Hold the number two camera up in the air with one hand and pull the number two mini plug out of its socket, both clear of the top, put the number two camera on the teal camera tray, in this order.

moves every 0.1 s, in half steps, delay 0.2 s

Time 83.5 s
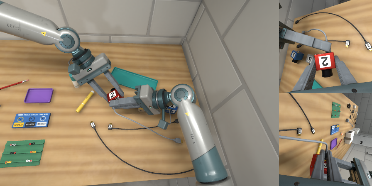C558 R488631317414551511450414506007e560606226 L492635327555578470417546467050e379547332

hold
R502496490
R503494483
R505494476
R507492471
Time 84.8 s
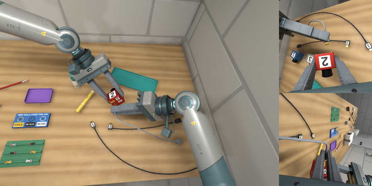C558 R490630311414551511450414506007e565607220 L492635327555578470417546467050e379547332

L506500528497482508500
R499502498 L508502549492470512500
R500508500500500496500 L510504563492462517500
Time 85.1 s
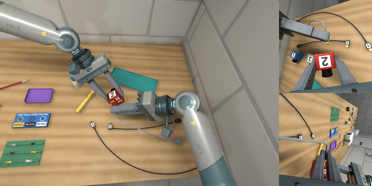C558 R490630311414551511450414506007e565607220 L492635328555578471418545466050e380546332

R498520501500500489500 L511504574490456517500
R499530503499500483500 L510506577491454519500
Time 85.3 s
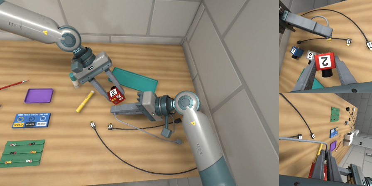C558 R490630311414551511450414506007e565607220 L493636332554580473419541458050e382544332

R497542503497500479500 L510506577491454519500
R498548505497500477500 L510506577493454518500
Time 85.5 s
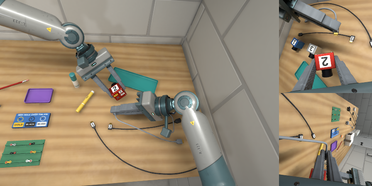C558 R490632311416553511447415506007e564607221 L494636338553582477423536447050e386541332

R499552507498500475500 L508506577493454518500
R499552507497500473500 L508504577493454518500
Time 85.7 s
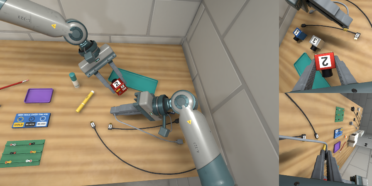C558 R490635312419558510443418506007e564606222 L495637344551584482428530437050e390539332

R499552507497500473500 L508504577491454519500
R499552507497500473500 L510504577491454519500
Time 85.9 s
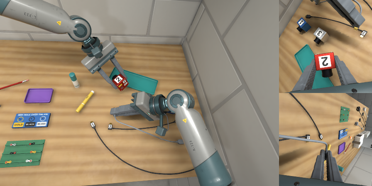C558 R490639313423563510437422507007e563604224 L495638351549586486435525428050e395537331

R499552507497502473500e480480524 L509506575491454519500
R498550505497500473500e478478525 L508510573491454519500
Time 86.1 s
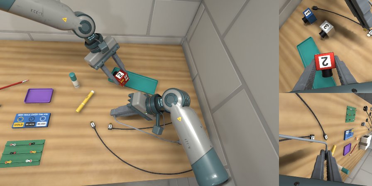C558 R489644313428569509432427508007e561603226 L496639357546588489444519420050e400535331

R498550505497500473500 L506516567491454519500
R498550505497500473500 L504524559492454517500
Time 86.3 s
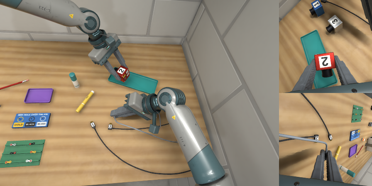C558 R489648314433574508427432509007e560601227 L497639363542590492454514413050e406534331

R498544505498500477500 L502544545492454517500e576522504
R500536504498500481500 L500560530493454518500e567538508
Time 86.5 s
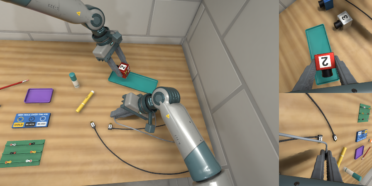C558 R489652315438578508422438509007e558600229 L497641369538592495464509407050e412534331

R501526502501500487500 L498572514493458518500e558548512
R500520500 L498572505494462516500e547552512
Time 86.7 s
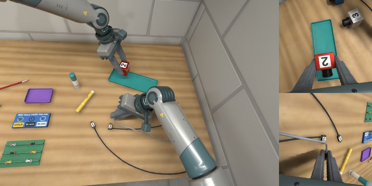C558 R489656315444582507418443510007e556599231 L498645373534594497476505403050e417536331

R499514498500500496500 L497558499496474511500
R499510498 L497540497
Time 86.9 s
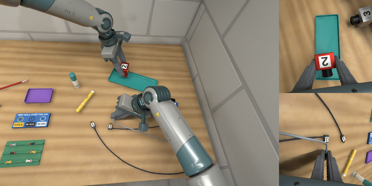C558 R489658316447584507416446510007e556599231 L497651374529596498487502401050e421539332

hold
L498506496
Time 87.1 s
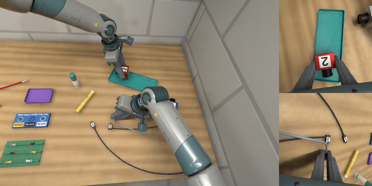C558 R489660316447585507416447510007e555599232 L497656374526596499495501400050e422542333

R500498496
R500498496
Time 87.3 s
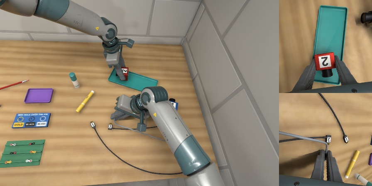C558 R489660316448585507416447510007e555600232 L497658374526597499496500400050e423542333

hold
hold
R501498497500500500511 L501498497500500500527
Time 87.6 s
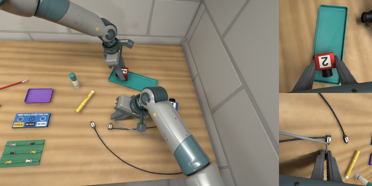C558 R489660316448585507416447510007e555600232 L497658374526597500496501400050e423542333

hold
hold
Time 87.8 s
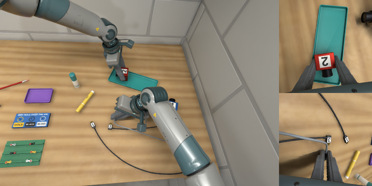C558 R489660316448585507416447510018e555600232 L497658374526597499496500400050e423543333

hold
R501492497 L498492496
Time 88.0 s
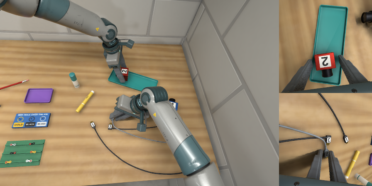C558 R489660316448585507416447510018e555600232 L497658374526597499496500400077e423543333

R503482497 L497480497
R507460497 L495456498
R513432494 L492428497
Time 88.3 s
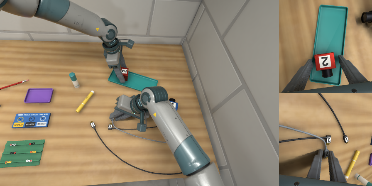C558 R489660316448585506416447510018e555599232 L497658374526597499496500400077e423542333

R517410495 L489404496e474460490
R520398491 L489392496e463462490
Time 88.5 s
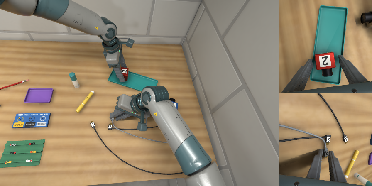C558 R490657316448585507416447510018e556597232 L497655374526597499496500400077e421540332

R516404493 L489400496e466470493
R513424494 L492422497
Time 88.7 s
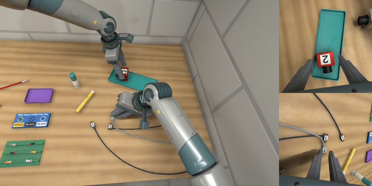C558 R491650316448585507416447510018e558593231 L496647374526597500496501400077e418535331

R509452496 L494448496
R505472498
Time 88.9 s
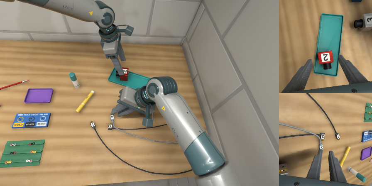C558 R493642315448585507415447510018e559589231 L495639374526596500496501400077e415533330

hold
hold
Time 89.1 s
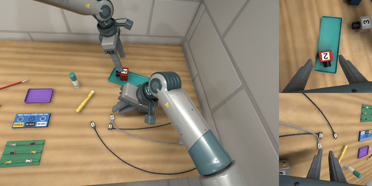C558 R493639315448585507416447510018e559587231 L495635374526597500496501400077e414531330

hold
R500498496
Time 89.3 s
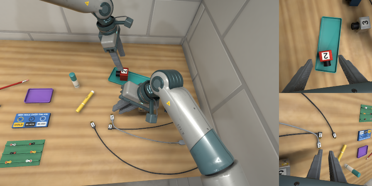C558 R494638315448585507416447510018e559587231 L495635374526597499496500400077e414531329

hold
hold
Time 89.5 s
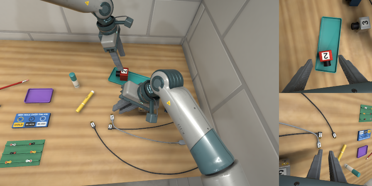C558 R494638315448585507416447510018e559587231 L495634374526597499496500400077e414531329

hold
hold
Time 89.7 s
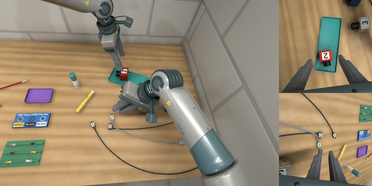C558 R494638315448585507416447510018e559587231 L495634374526597499496500400077e414531329

hold
hold
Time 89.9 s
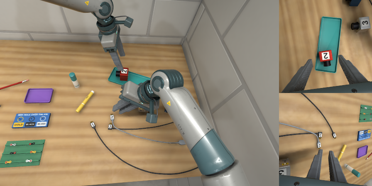C558 R494638315448585507416447510018e559587231 L495634374526597499496500400077e414531329

hold
hold
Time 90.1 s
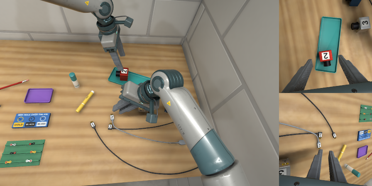C558 R494638315448585507416447510018e559587231 L495634374526597499496500400077e414531329

done
